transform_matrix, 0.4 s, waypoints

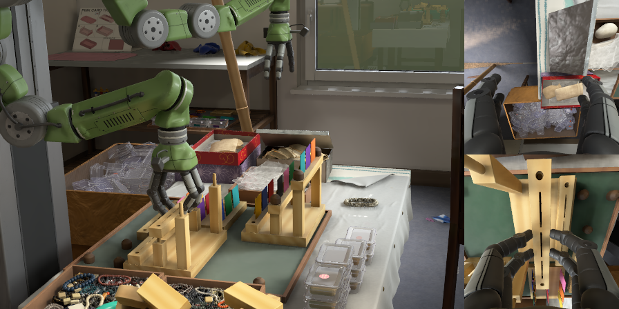R 379 -102 118, 0 0 -100, -100 -4 0, 22, tips 18 -19 146, 18 19 146, -18 19 146, -18 -19 146. L 383 668 294, 0 0 -100, 0 -100 0, 126, tips 18 74 147, 18 -74 147, -18 -74 147, -18 74 147. Base. Camera 980 -1340 621, -34 90 -27, 94 35 -3
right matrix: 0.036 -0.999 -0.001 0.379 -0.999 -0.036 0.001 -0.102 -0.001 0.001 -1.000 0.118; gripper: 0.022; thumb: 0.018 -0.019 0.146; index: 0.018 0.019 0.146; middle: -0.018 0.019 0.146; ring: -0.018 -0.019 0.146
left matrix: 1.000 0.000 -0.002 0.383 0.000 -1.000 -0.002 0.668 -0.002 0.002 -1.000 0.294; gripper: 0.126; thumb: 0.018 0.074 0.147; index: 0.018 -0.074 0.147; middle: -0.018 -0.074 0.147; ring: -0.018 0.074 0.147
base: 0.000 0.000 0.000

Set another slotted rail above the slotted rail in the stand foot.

right matrix: 0.036 -0.999 0.004 0.379 -0.999 -0.036 0.003 -0.102 -0.002 -0.004 -1.000 0.102; gripper: 0.007; thumb: 0.018 -0.004 0.141; index: 0.018 -0.002 0.138; middle: -0.018 -0.002 0.138; ring: -0.018 0.000 0.138
left matrix: 1.000 0.000 -0.001 0.383 0.000 -1.000 -0.001 0.667 -0.001 0.001 -1.000 0.294
